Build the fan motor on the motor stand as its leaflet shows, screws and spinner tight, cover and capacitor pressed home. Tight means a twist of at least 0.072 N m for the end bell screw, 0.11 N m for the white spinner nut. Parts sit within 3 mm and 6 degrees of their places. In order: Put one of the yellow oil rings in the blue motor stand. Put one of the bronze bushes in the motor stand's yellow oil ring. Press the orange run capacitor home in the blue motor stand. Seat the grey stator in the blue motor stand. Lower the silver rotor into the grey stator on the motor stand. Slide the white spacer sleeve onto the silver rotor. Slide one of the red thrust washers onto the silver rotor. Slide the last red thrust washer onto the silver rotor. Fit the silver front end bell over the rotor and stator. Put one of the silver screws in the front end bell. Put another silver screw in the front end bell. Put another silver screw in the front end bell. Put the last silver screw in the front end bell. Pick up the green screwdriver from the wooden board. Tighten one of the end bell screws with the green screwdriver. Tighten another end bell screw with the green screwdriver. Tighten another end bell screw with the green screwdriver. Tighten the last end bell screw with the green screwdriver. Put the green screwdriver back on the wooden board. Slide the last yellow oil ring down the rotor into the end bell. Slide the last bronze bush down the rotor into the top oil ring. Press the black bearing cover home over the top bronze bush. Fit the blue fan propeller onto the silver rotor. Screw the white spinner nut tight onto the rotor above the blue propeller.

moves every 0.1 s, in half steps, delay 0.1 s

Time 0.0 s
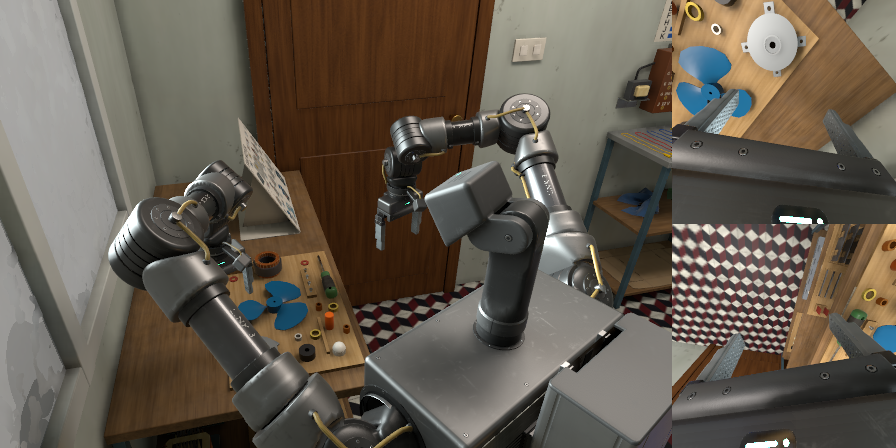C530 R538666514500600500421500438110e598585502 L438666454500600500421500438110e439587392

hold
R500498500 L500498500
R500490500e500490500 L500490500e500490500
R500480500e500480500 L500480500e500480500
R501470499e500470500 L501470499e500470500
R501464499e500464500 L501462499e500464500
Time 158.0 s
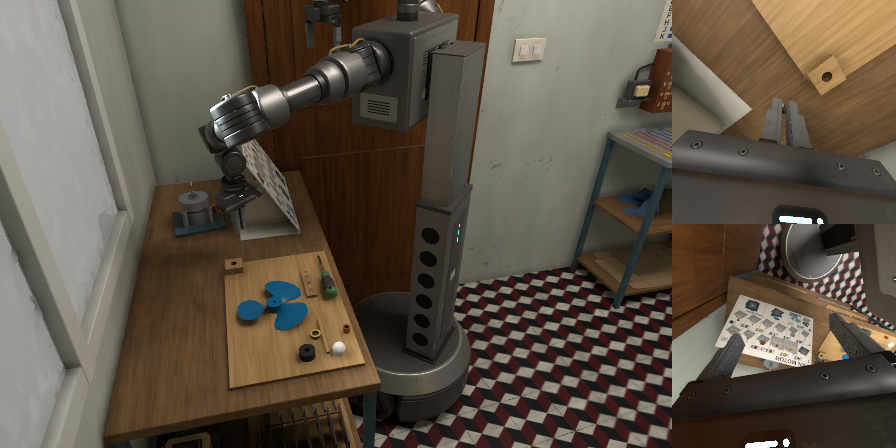C530 R488576651501600500571499430110e527495703 L422676558500600501441501419007e446582507

L430440572497488500500
L434444576499488499500e440486571
L435454583500486500500e440472576
L435466586500486500500e439464588
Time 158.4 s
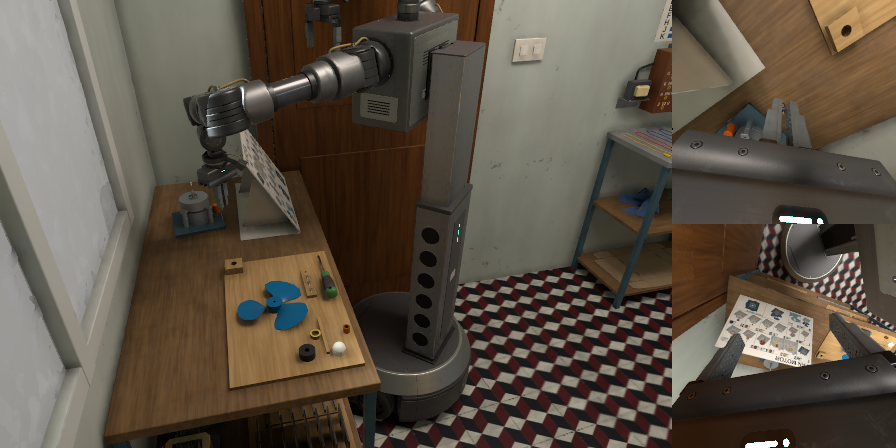C530 R488576651501600500571499430110e527496703 L410667572500600500448500415007e434579520

L436480593499486501500e440460600
L439494596499486501500e445470606
Re499504501 L449524587500488503500e459498597
L460548575501490501500e469522585
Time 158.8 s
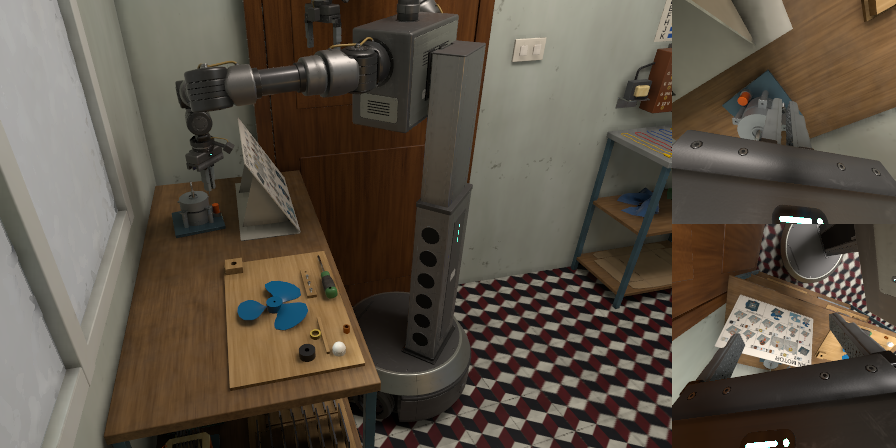C530 R488576651501600500571499430110e527496703 L398666590500600499456499410007e423574541

L472562555501492501500
L481562536500494500500
L492546518
L498530507
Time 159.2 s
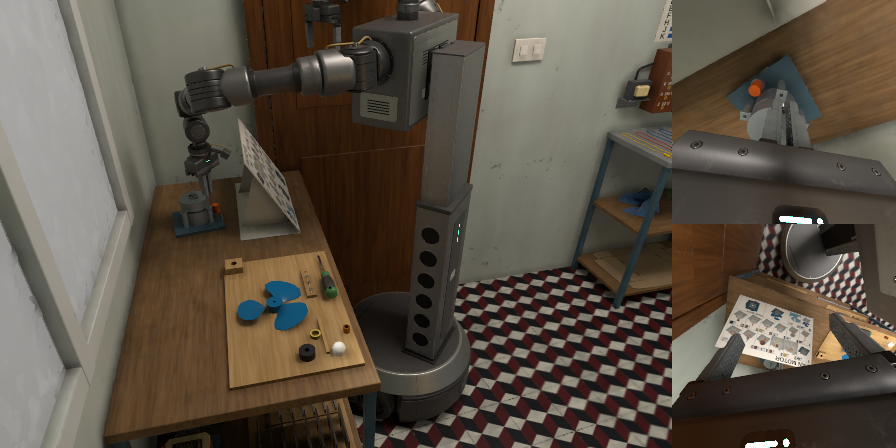C530 R488576651501600500571499430110e526496703 L393677599501600499460500408007e420581552

L501520501501500501500
L501514499
L501512499
L501510499
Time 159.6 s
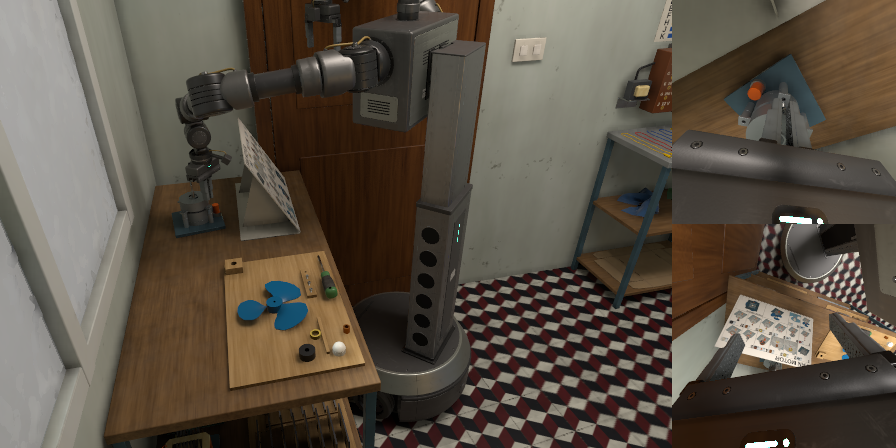C530 R488576651501600500571499430110e526495703 L393680599500600500460500408007e420583553

L500508500
hold
hold
hold
L501502499
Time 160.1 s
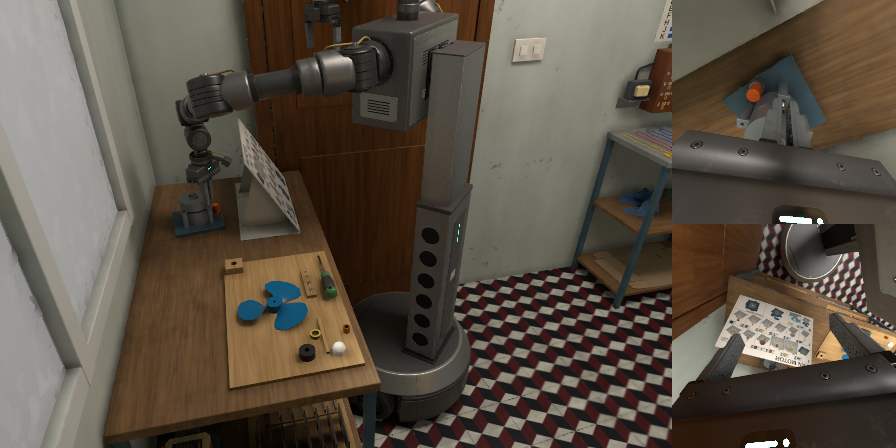C530 R488576651501600500571499430110e526496703 L393681599500600500460500408007e420583553

L500506500
L500510500
L500510500
L500508500
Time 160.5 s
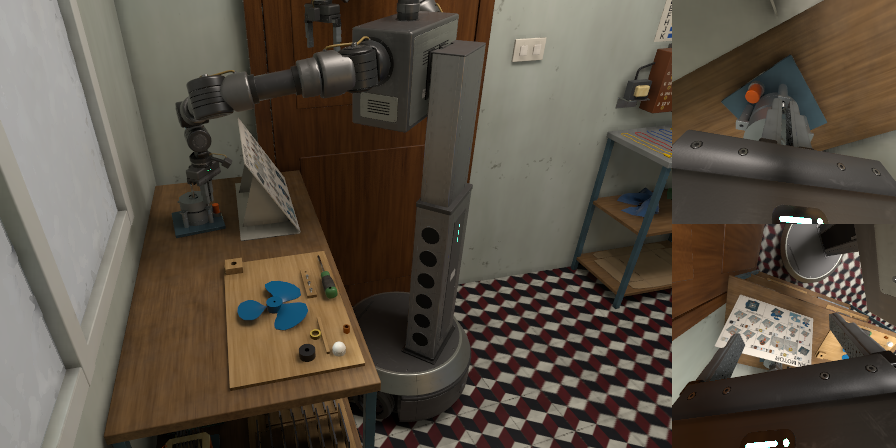C530 R488576651501600500571499430110e526496703 L393683599500600500460500408007e420584553

L501506501
L501506501
L503506500
L501508499
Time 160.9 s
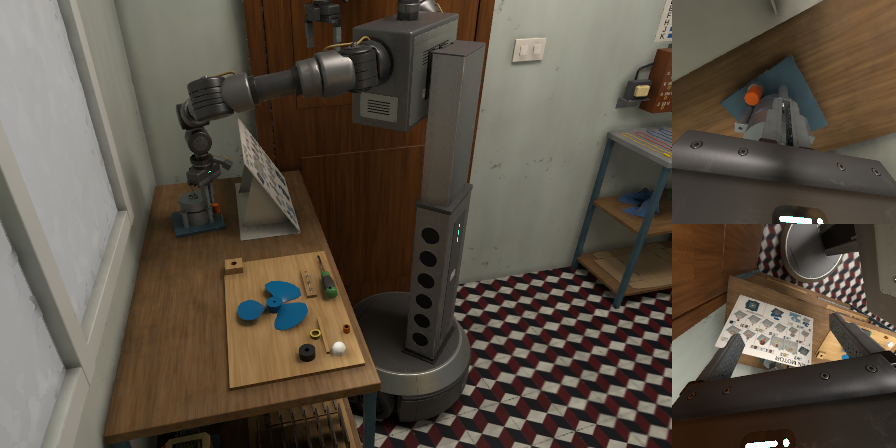C530 R488576651501600500571499430110e526496703 L393684599500600500460500408007e420585554

L500508500
L500508500
L500510500
L500508500
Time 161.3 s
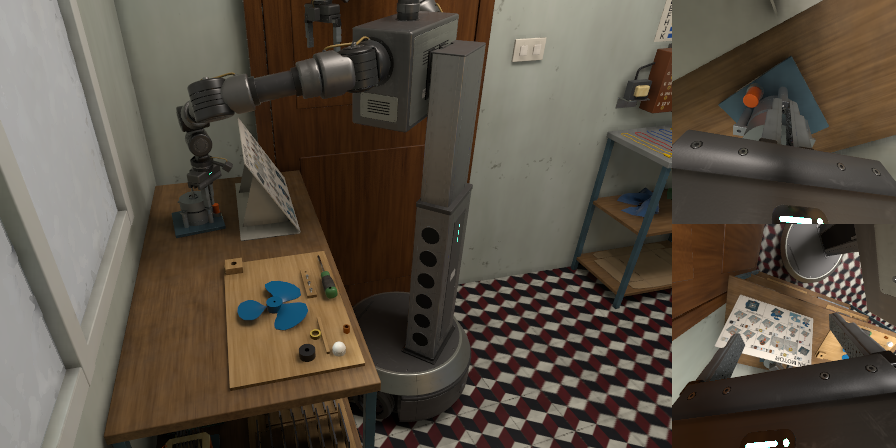C530 R488576651501600500571499430110e526496703 L393686599500600500460500408007e420586554

L500504500
hold
hold
hold
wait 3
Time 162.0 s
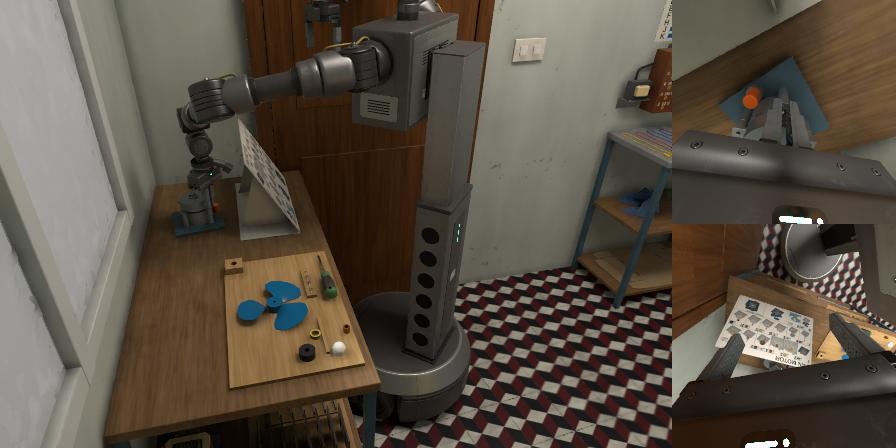C530 R488576651501600500571499430110e526496703 L393687599500600500460500408007e420587554

hold
L501500499500500500510
L501500499500500500508
hold
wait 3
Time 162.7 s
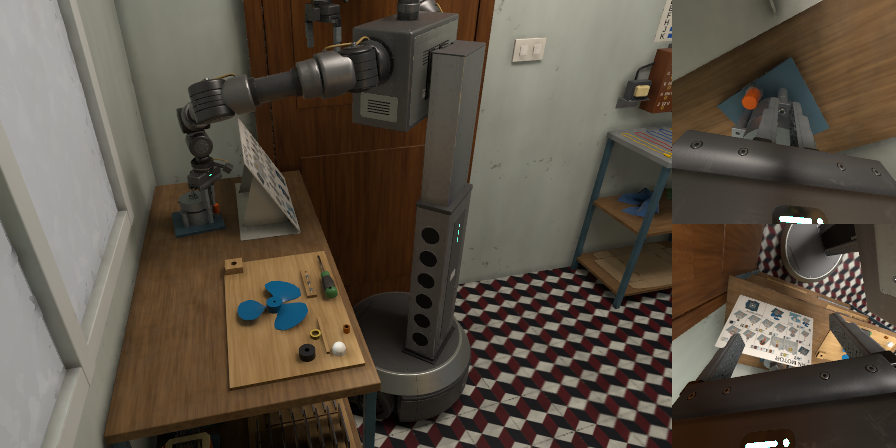C530 R488576651501600500571499430110e526496703 L393687599500600500460500408015e420587554

hold
hold
L500476500
L500454494500502500509
L506440468500508500500
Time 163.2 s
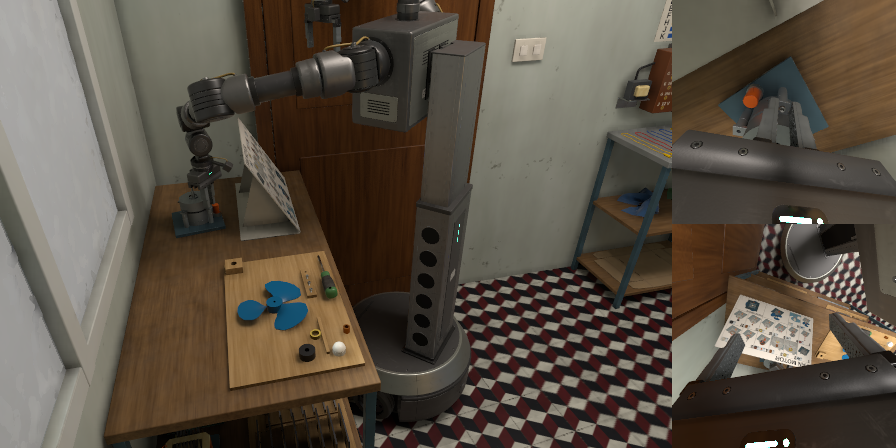C530 R488576651501600500571499430110e526495703 L393681598500600500459500409024e420584552

L514448436500514500500
L525478412500520500500
L533514402500524500500
L541540403499524499500
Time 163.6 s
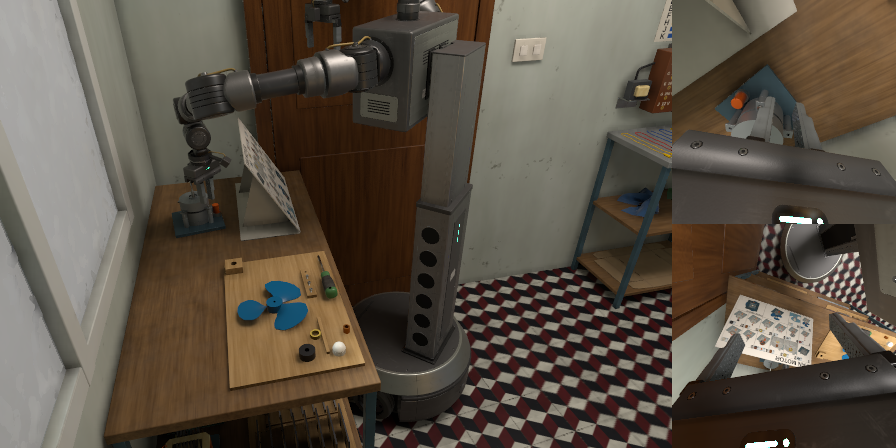C530 R488576651501600500571499430110e526496704 L398678583499600500448500414024e425581537

L547550409499524499500
L555550412500522500500e540506428
L562542414500522500500
L572526416500522500500
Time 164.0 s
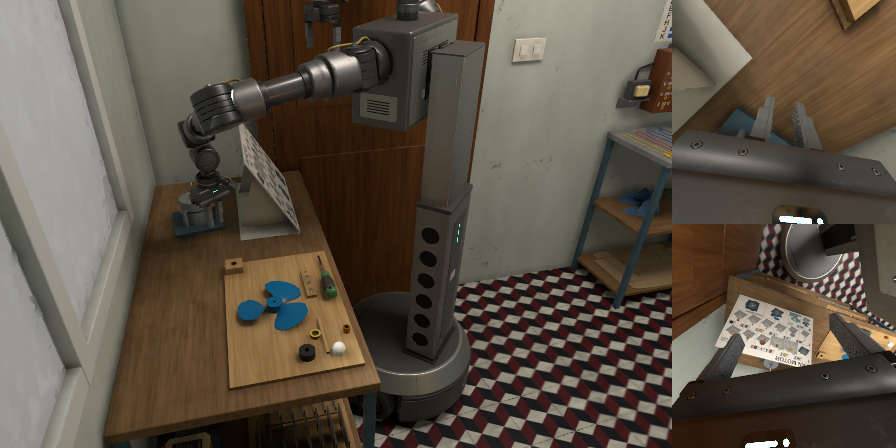C530 R488576651501600500571499430110e526496703 L408687565500600500435500424024e433582522

L579516417500524500500
L585508421500522500500
L587502423501522499500
L593500429501522499500
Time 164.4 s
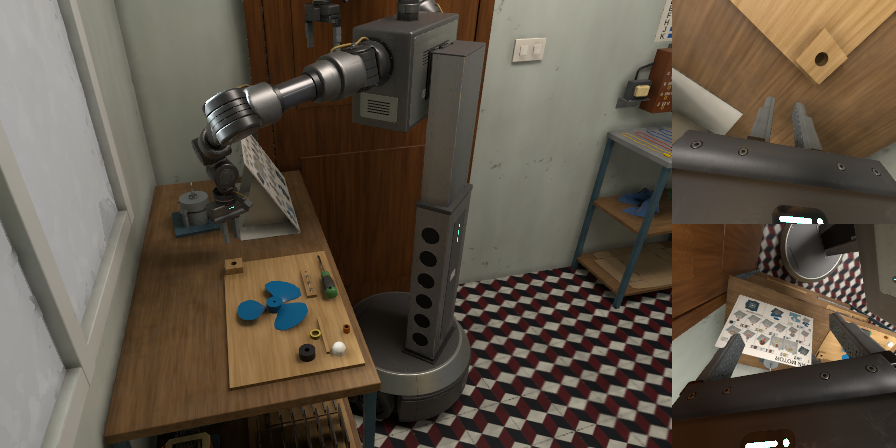C530 R488576650501600500571499430110e526496703 L425689548500600500424500435024e446581506

L594500434500520500500
L598500438500520500500
L601498441500518500500
L603500444500518500500
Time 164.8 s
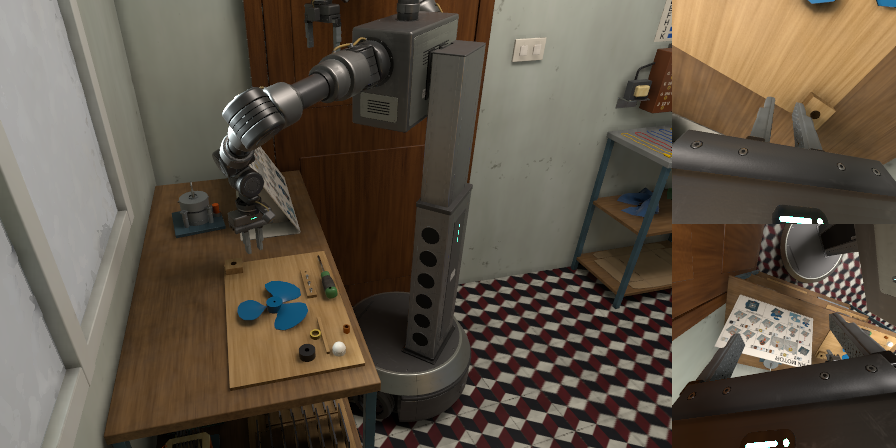C530 R488576651501600500571499430110e526496703 L444689536500600500415500447024e461577494

L605500446500518500500e579474456
L604500448500518500500e577472460
L604502454501516499500e562468470
L594508461501514499500e532468487
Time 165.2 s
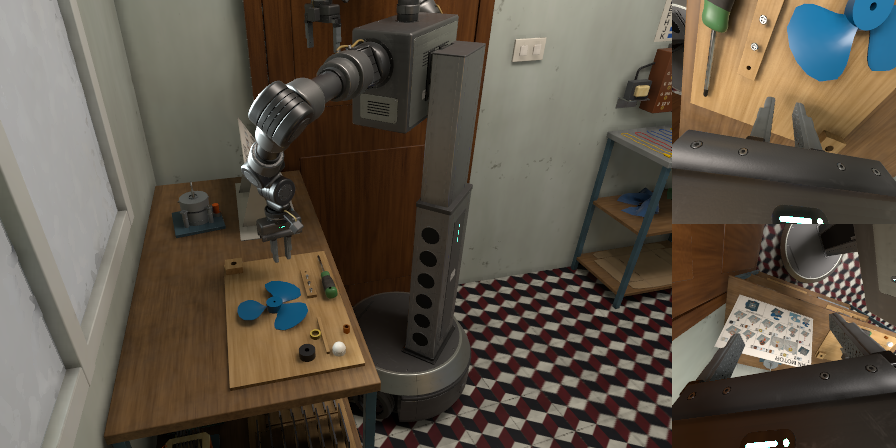C530 R488575651501600500571499430110e526496703 L468690524500600500409500459024e475571486

L580518466500512500500e503480500
L552524477500508500500e483494508
L530526489500504500500
L513518496
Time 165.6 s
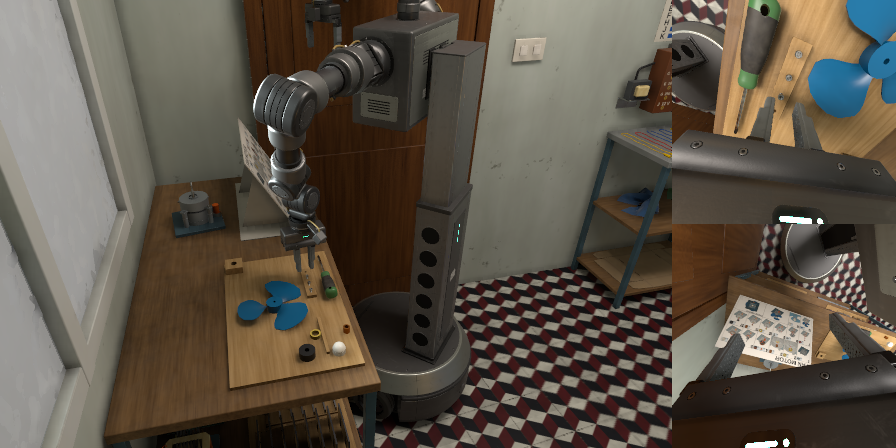C530 R488576651501600500571499430110e526495704 L477694520500600500407500463024e474569487

hold
hold
hold
hold
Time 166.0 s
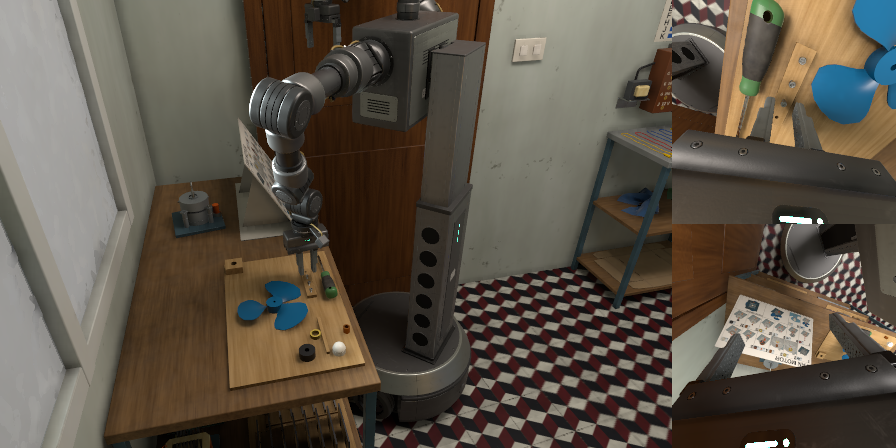C530 R488576651501600500571499430110e526495704 L478695520500600500407500463024e473570487

hold
L499500501
L499500501
hold
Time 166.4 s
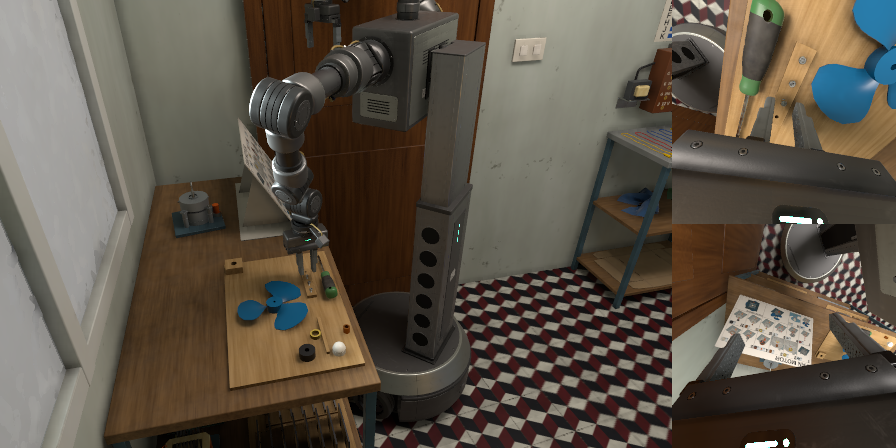C530 R488576651501600500571499430110e526495704 L478695520500600500407500463024e473570487

hold
L500512500
L499522501
L499524501
L500518500
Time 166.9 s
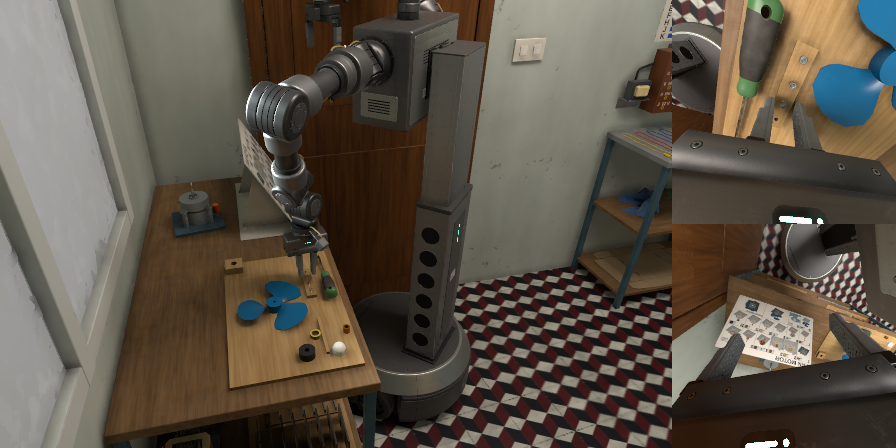C530 R488576651501600500571499430110e526495704 L477698520500600500407500463024e470573489

L501510499
hold
hold
hold
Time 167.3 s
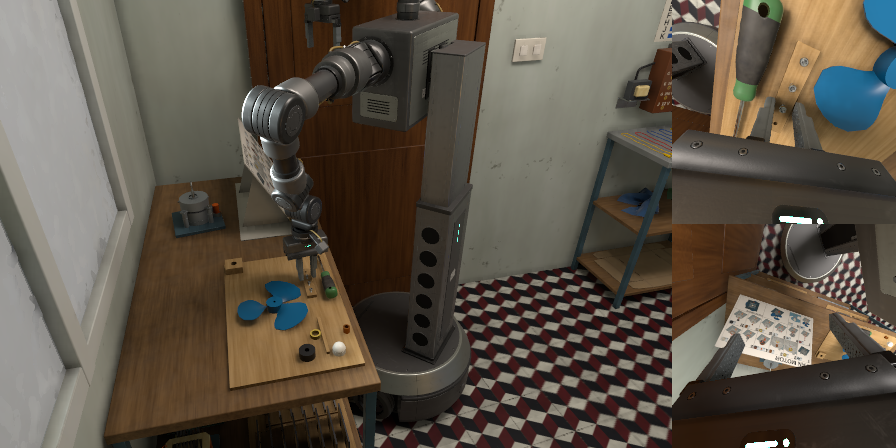C530 R488576651501600500571499430110e526495704 L478699520500600500407500463024e469574489

hold
L500500500500500500476
hold
hold
hold
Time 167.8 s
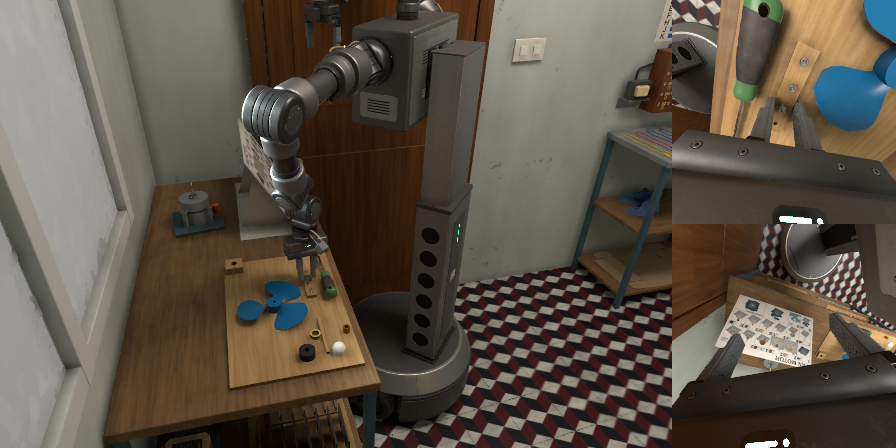C530 R488576651501600500571499430110e526495704 L477700520500600500407500463008e469574489

hold
hold
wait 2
Re500502500 L501494501e496496501
L501490501
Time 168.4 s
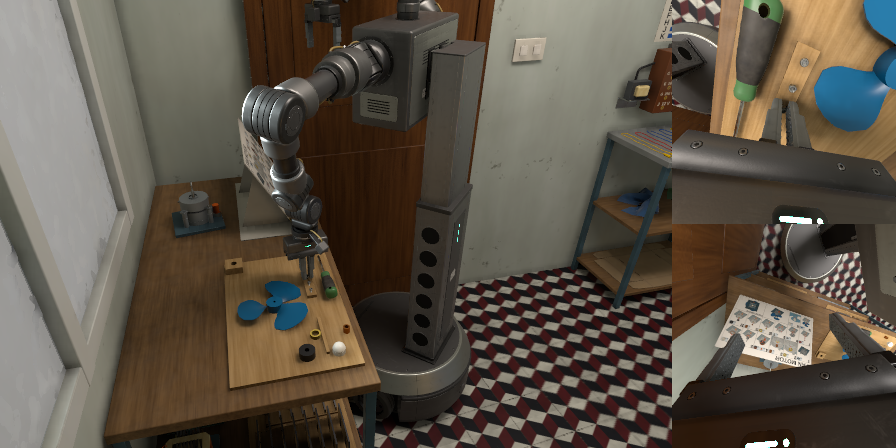C530 R488576651501600500571499430110e526495704 L477699520500600500407500463008e469574489

L500486500
L497484503
L490474507500504500500
L478464515500508500500
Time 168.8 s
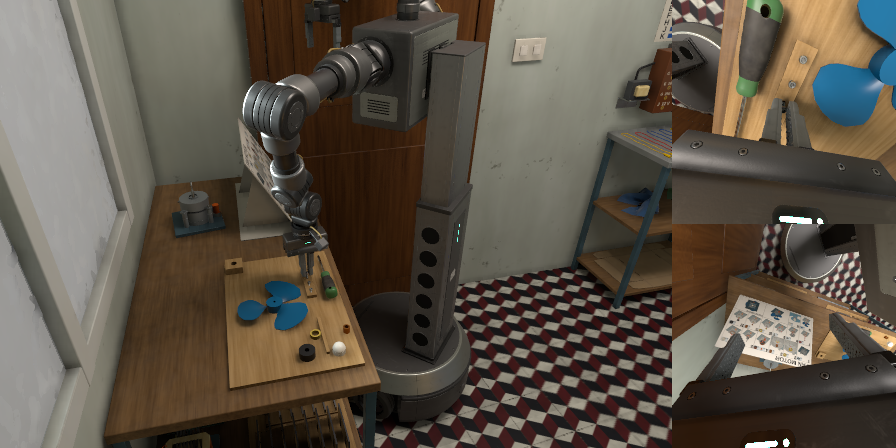C530 R488576651501600500571499430110e526496704 L477696521500600500407500464008e470571488

L450466534500516500500
L425476552500524500500
L411490562500530500500
L406498563499530499500
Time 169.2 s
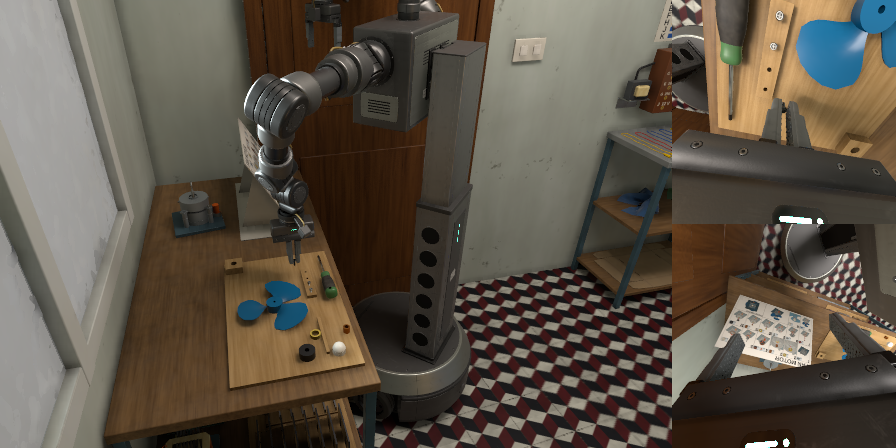C530 R488576651501600500571499430110e526496704 L464690529500600500402500479008e468571490

L405500565499530499500
L406500563500530500500
L408500562499532501500
L409500564499532501500
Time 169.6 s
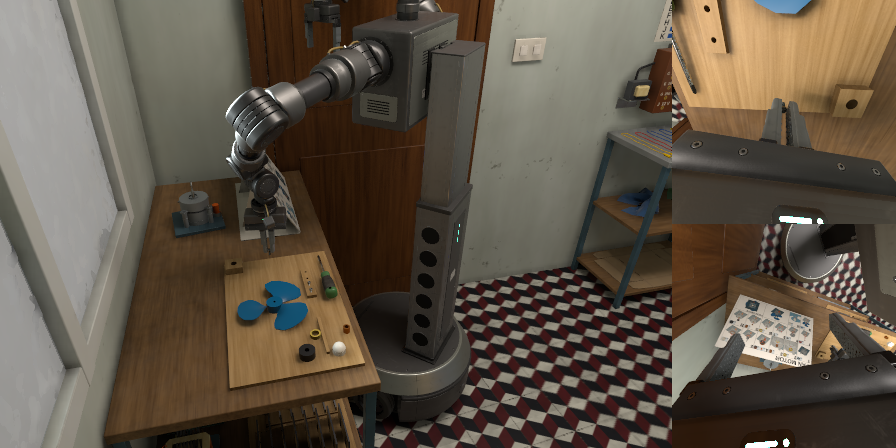C530 R488576651501600500571499430110e526496703 L445691542500600500400500500008e457580497

L408500565500530500500
L405500565500530500500
L406498563500532500500
L406496563499530501500
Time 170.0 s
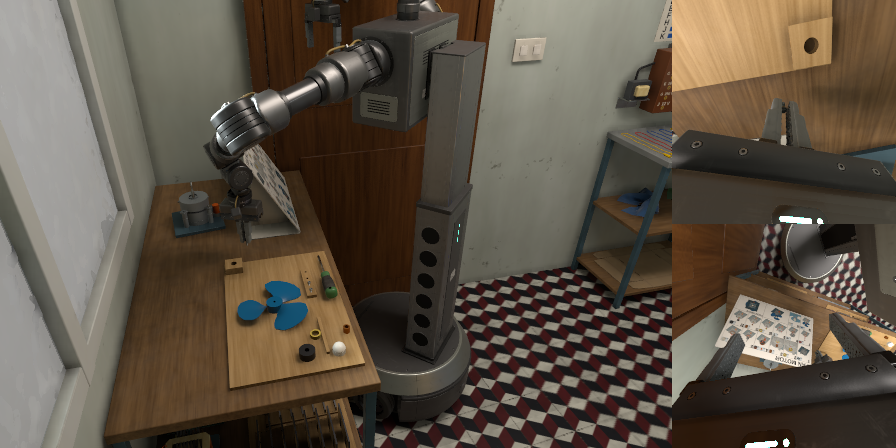C530 R488576651501600500571499430110e526496704 L426690555501600500402501522008e445587508

L409488564499530501500
L409478564500528503500e447504567
L412466561501518501500e449492568
L415454558500508500500e453486567
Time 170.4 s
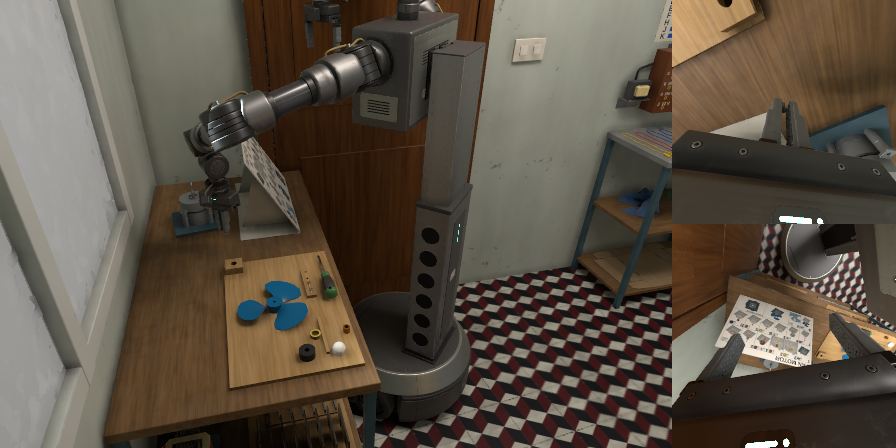C530 R488576651501600500571499430110e526496703 L408686568500600500408500539008e434589522

L420446554e457484566
L420444554
L420448554
L418454558e459468586
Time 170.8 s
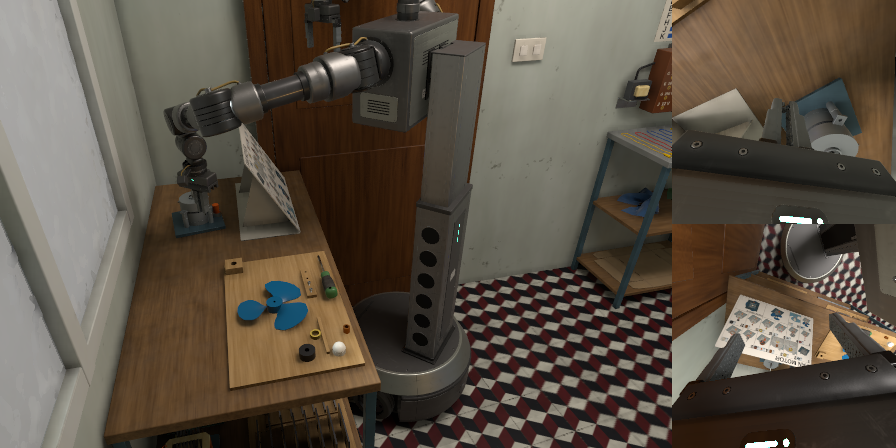C530 R488576651501600500571499430110e526496703 L391676579501600500408500540008e426585535

L418472558e458460600
L418492556e462474607
L437518544e477500591
L456534529
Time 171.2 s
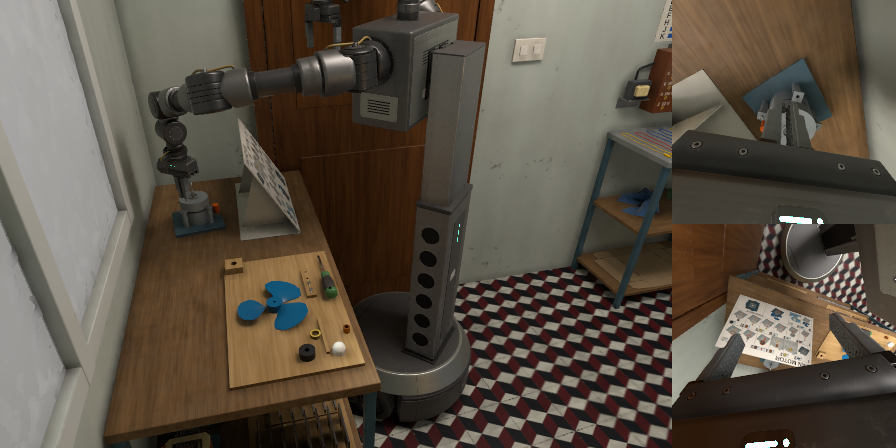C530 R488576651501600500571499430110e526496703 L375674591501600500408501540008e419581556

L481534512
L494528503
L501518499
L501514499
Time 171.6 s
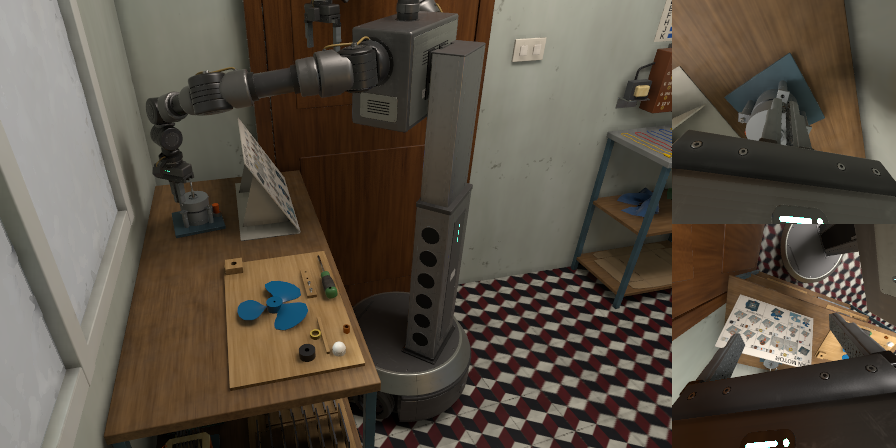C530 R488576650501600500571499430110e526496703 L373680591500600500408500540008e419584561

L500512500
L500510500
L500506500
hold
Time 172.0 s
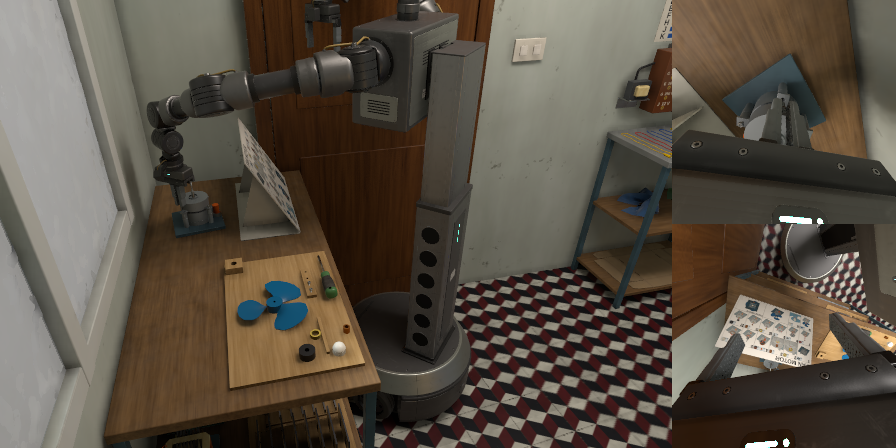C530 R488576651501600500571499430110e526496703 L373681592500600500408500540008e419586561

hold
hold
hold
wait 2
L503500500
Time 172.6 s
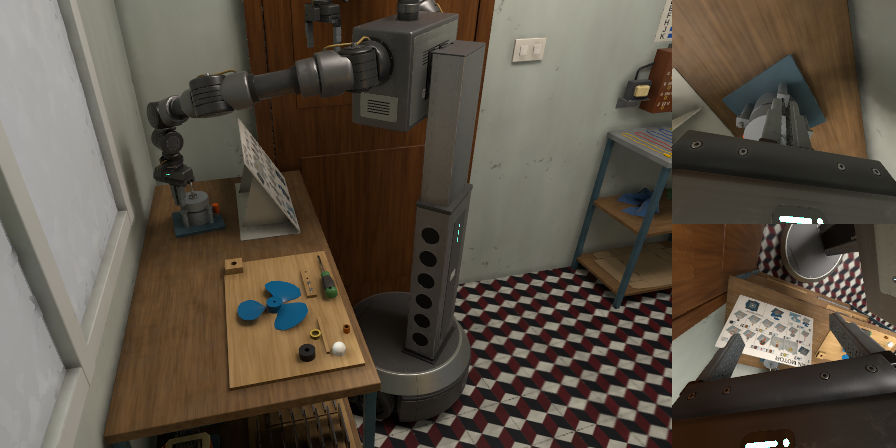C530 R488576651501600500571499430110e526496704 L373681592500600500408500540008e419586562

hold
L501500499
hold
hold
hold
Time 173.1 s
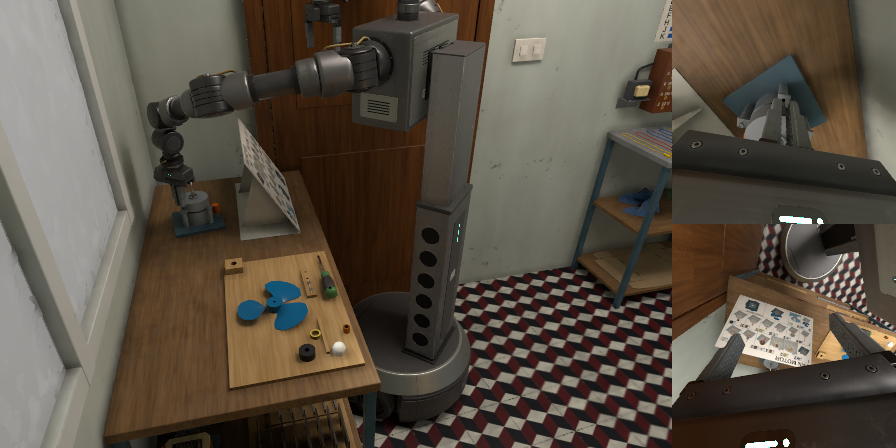C530 R488576651501600500571499430110e526496704 L373681591500600500408500540008e419586561

L501502501
L501506501
L500510500
L500510500
L500508500
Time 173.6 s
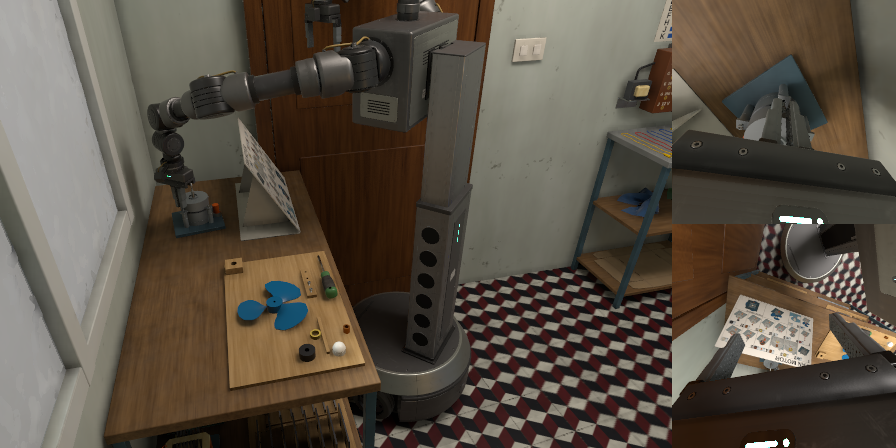C530 R488576651501600500571499430110e526496703 L373683591500600500408500540008e419587562

L500506500
L500506500
L501506501
L501506501
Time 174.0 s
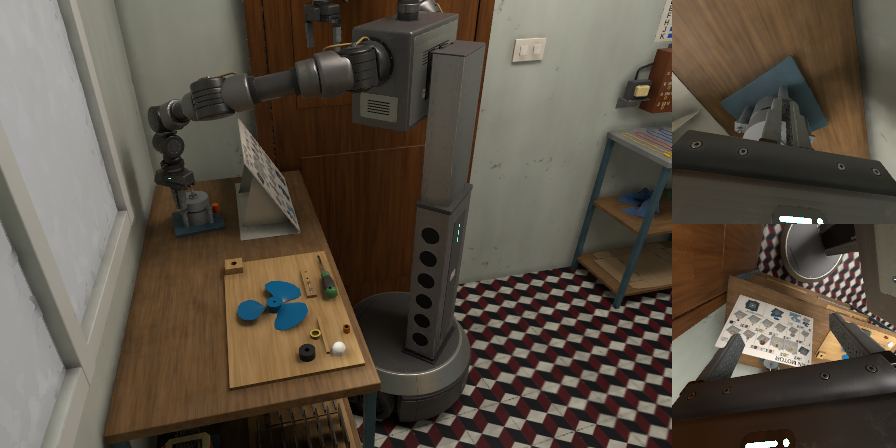C530 R488576651501600500571499430110e526496703 L373684591500600500408500540008e419588562

L501508501
L500508500
L501510499
L501508499
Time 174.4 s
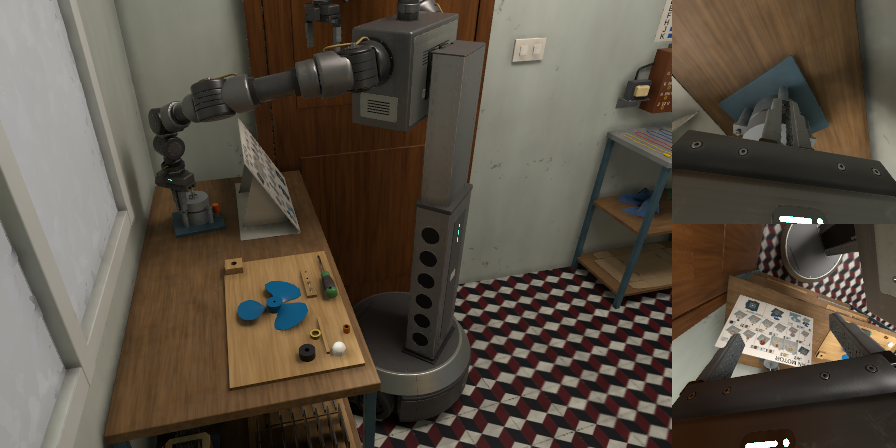C530 R488576651501600500571499430110e526496704 L373686591500600500408500540008e419589563

hold
hold
hold
hold
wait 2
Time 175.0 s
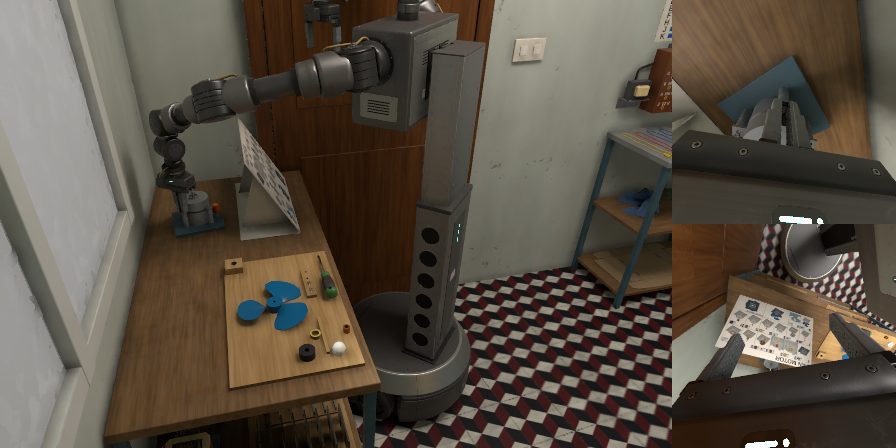C530 R488576651501600500571499430110e526496704 L373687592500600500408500540008e419589563

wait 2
L500500500500500500510
L500500500499500501508
hold
L501500499500500500500
L500498500
hold
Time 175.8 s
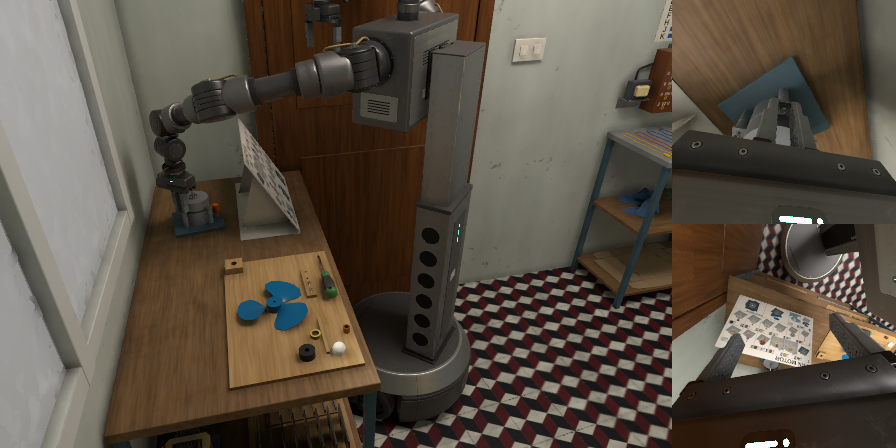C530 R488576651501600500571499430110e526496703 L373687591500600500408500540016e419589562

hold
hold
L500478500
L504456496500500500509
